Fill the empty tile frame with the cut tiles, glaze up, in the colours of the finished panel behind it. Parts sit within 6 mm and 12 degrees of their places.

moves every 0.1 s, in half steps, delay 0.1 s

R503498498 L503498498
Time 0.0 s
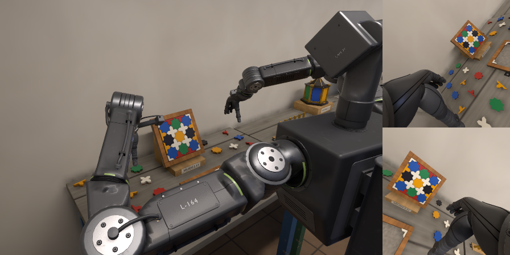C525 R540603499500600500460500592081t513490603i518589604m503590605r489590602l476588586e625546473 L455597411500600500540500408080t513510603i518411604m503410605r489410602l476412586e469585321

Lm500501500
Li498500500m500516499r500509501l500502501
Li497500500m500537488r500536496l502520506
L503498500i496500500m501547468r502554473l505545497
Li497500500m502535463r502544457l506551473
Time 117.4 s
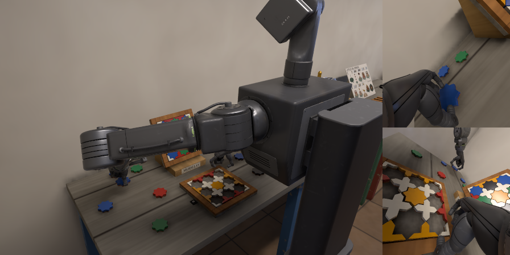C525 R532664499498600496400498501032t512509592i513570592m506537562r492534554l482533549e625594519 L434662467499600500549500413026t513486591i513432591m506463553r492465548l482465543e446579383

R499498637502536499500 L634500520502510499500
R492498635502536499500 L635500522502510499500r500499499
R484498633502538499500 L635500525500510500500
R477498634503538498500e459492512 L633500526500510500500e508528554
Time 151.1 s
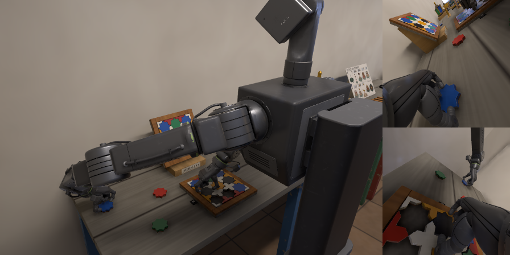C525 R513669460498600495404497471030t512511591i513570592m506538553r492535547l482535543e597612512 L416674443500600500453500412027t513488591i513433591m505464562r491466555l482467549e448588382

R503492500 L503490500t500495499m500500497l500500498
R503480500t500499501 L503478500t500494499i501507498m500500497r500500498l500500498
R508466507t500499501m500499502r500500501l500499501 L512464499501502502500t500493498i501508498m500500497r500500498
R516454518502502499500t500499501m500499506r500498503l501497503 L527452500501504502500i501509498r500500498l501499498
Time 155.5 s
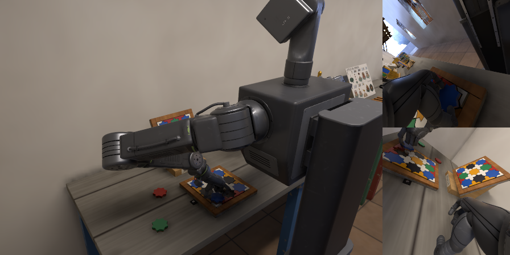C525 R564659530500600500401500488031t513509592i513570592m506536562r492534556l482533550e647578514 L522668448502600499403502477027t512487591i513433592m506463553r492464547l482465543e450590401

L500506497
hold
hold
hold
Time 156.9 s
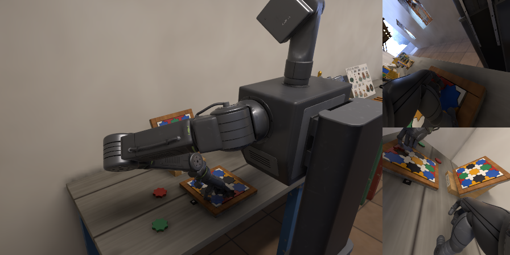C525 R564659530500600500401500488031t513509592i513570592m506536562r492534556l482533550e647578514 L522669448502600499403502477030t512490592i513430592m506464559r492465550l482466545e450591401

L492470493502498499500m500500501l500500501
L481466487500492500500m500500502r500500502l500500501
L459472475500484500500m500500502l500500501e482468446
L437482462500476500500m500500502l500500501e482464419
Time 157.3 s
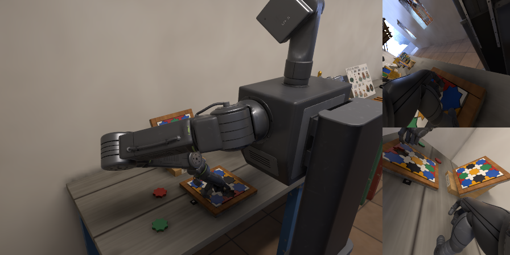C525 R564659530500600500401500488031t513509592i513570592m506536562r492534556l482533550e647578514 L521666447502600499403502476032t513492592i513430592m505464560r492465552l481466546e449589399

L416492450500468500500r500501503l501501503
L399498440498462501500
L388500436500458503500
L386500433500456503500
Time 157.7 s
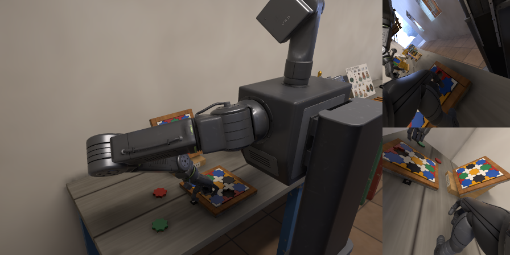C525 R564659530500600500401500488031t513509592i513570592m506536562r492534556l482533550e647578514 L508663440503600499409502460032t513492592i513430592m505464562r492466555l482467549e446583382

L384500434500456503500
L384500434500456503500
L388500436500456503500
L398502439500460503500
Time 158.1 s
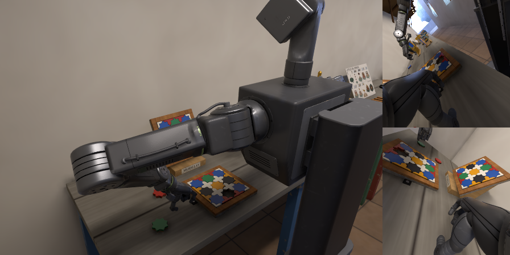C525 R564659530500600500401500488031t513509592i513570592m506536562r492534556l482533550e647578514 L488663430502600500422501438032t513492592i513430592m505464562r492466555l482467550e450577360

L416502450500468503500
L437506462501476502500
L459510475500484500500
L478512487
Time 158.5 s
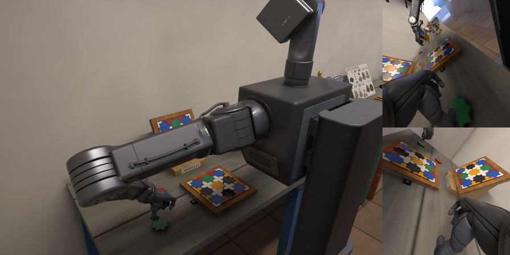C525 R564659530500600500401500488031t513509592i513570592m506536562r492534556l482533550e647578514 L473664421501600500436501423032t513492592i513430592m505464562r492466555l482467550e455573348

L490508493498496501500
L496504498
hold
L502500499
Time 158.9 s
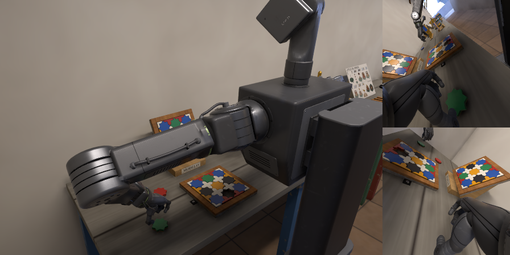C525 R564659530500600500401500488031t513509592i513570592m506536562r492534556l482533550e647578514 L470666419501600500439500420032t513492592i513430592m505464562r492466555l482467550e455572348

hold
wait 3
L503498500
hold
hold
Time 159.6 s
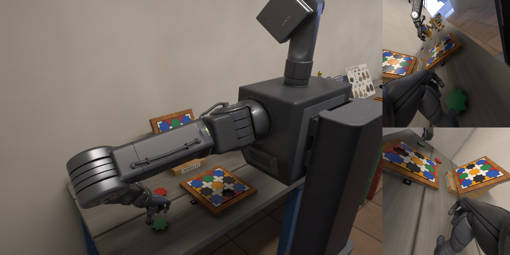C525 R564659530500600500401500488031t513509592i513570592m506536562r492534556l482533550e647578514 L470666419500600500439500420032t513492592i513430592m505464562r492466555l482467550e455572348

L502500499
hold
hold
L503514498t500502502i500498502
L503530498503498500500
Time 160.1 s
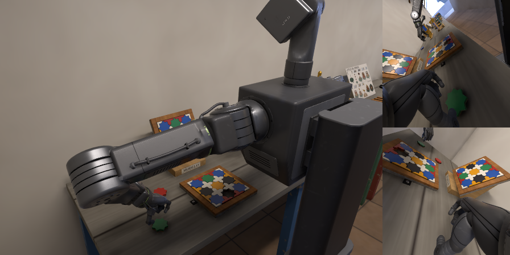C525 R564659530500600500401500488031t513509592i513570592m506536562r492534556l482533550e647578514 L470666420500600500439500420032t513492592i513430592m505464562r492466555l482467550e455573348

L503538498
L503536498
L503528498
L502520499
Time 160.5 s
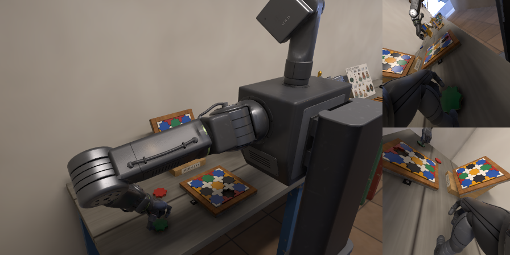C525 R564659530500600500401500488031t513509592i513570592m506536562r492534556l482533550e647578514 L471672419500600501440501420035t513494594i513428594m505464562r492466555l482467550e454575351

hold
hold
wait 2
Lt500495497i500505497
hold
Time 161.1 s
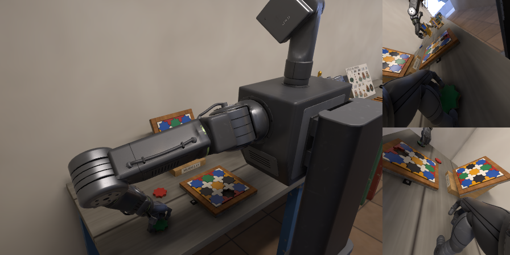C525 R564659530500600500401500488031t513509592i513570592m506536562r492534556l482533550e647578514 L471674419500600501440501420035t513494594i513428594m505464562r492466555l482467550e453576352

Lt500495497i500505498
Lt500497499i500504500
Li500502500
Lt500495499i501504499m500500499r500500499l500500499
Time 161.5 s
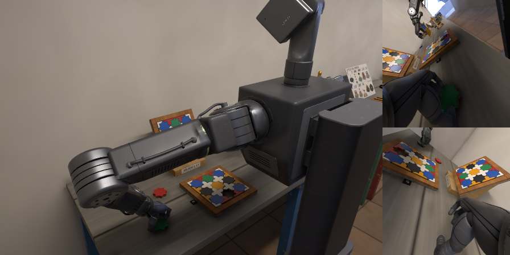C525 R564659530500600500401500488031t513509592i513570592m506536562r492534556l482533550e647578514 L471674419500600501440501420027t513489591i513433592m505464562r492466555l482467550e453576352

L502492499m500500498r500500497l500500498
L502480499t500494499i500505499m500500497
L508466504i500506498m500500497l500500498
L523454511t500494499i501507498m500500497r500500498l501500498
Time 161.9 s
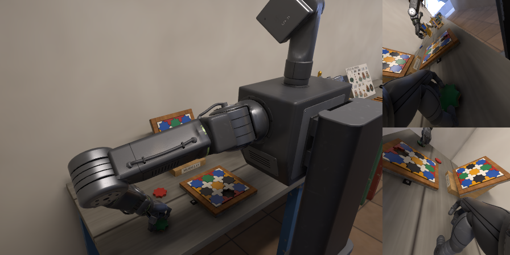C525 R564659530500600500401500488031t513509592i513570592m506536562r492534556l482533550e647578514 L470673419500600501440501420026t513487591i513432592m505464560r492466553l482467548e454575351

L544450522500498500500t500493499i501508498m500500497r500500498
L568452539500496500500
L591462552498496501500m500500497r500500498l500500498e482506533
L606476563500496500500
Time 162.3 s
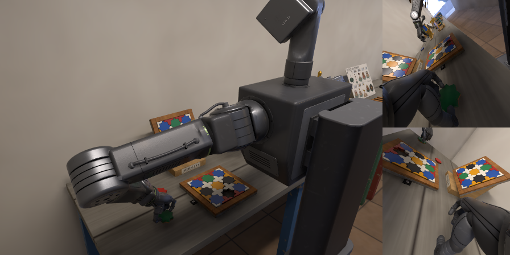C525 R564659530500600500401500488031t513509592i513570592m506536562r492534556l482533550e647578514 L478664424500600500441500419026t513487591i513433591m506464556r492466551l483467546e454574351

L617488568500496500500
L622496572502494499500m500499498r500499498l500499499
L623498573502492499500
L623496573
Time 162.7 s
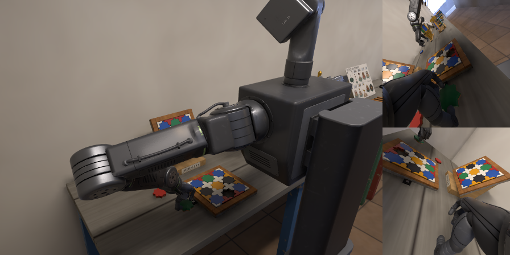C525 R564659530500600500401500488031t513509592i513570592m506536562r492534556l482533550e647578514 L495663434499600499442499419027t513487591i513433591m506463554r492466549l482467544e450579361

L623496573504492499500
L623498573503492500500r499499499l500499499e519598617
L618498569502492499500
L608498562502494499500
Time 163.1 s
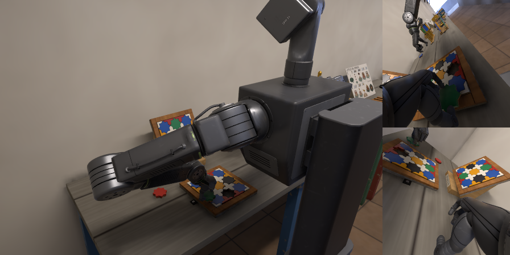C525 R564659530500600500401500488031t513509592i513570592m506536562r492534556l482533550e647578514 L516663446500600500445500416027t513487591i513433591m506463553r492465548l482466544e450595379

L590498551502496499500
L567502537
L544506522
L524508512
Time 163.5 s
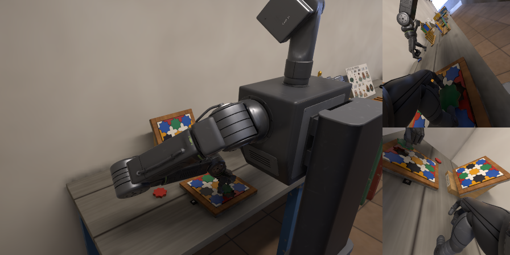C525 R564659531500600500401500488031t513509592i513570592m506536562r492534556l482533550e647578514 L532663456500600500448500415027t513487591i513433591m506463553r491465547l482465543e457607395

L511508504
hold
hold
hold
